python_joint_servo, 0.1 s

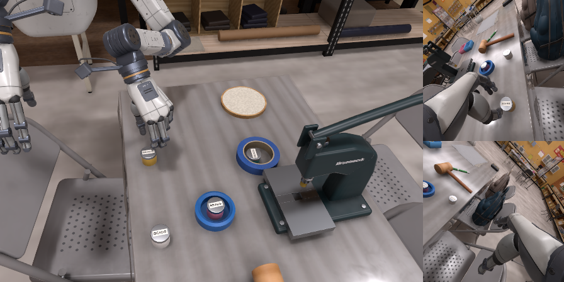R joints 92 18 -82 88 -123 85 -110, 531 3 218, 0 0 -100, 100 0 0, 96, tips 15 -12 123, 21 106 124, 4 106 125, -13 107 122, -28 104 102. L joints 27 33 -26 112 12 -98 56, 480 217 86, 3 -2 -100, -89 -46 -1, 40, tips 15 -19 124, 24 -74 125, 6 -74 125, -10 -40 66, -21 -40 59. Torso joints 516. Camera 1001 202 628, -65 21 -73, 24 97 7
right.servo_j([1.599, 0.311, -1.439, 1.541, -2.154, 1.486, -1.926])
right.gripper.move(0.096)
right.move_thumb(0.015, -0.012, 0.123)
right.move_index(0.021, 0.106, 0.124)
right.move_middle(0.004, 0.106, 0.125)
right.move_ring(-0.013, 0.107, 0.122)
right.move_little(-0.028, 0.104, 0.102)
left.servo_j([0.479, 0.568, -0.459, 1.963, 0.212, -1.708, 0.977])
left.gripper.move(0.040)
left.move_thumb(0.015, -0.019, 0.124)
left.move_index(0.024, -0.074, 0.125)
left.move_middle(0.006, -0.074, 0.125)
left.move_ring(-0.010, -0.040, 0.066)
left.move_little(-0.021, -0.040, 0.059)
torso.move(0.516)

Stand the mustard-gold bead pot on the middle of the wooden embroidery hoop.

right.servo_j([1.599, 0.311, -1.439, 1.542, -2.154, 1.486, -1.926])
left.servo_j([0.476, 0.568, -0.480, 1.947, 0.214, -1.696, 0.950])
left.move_middle(0.006, -0.073, 0.125)
left.move_little(-0.022, -0.040, 0.059)
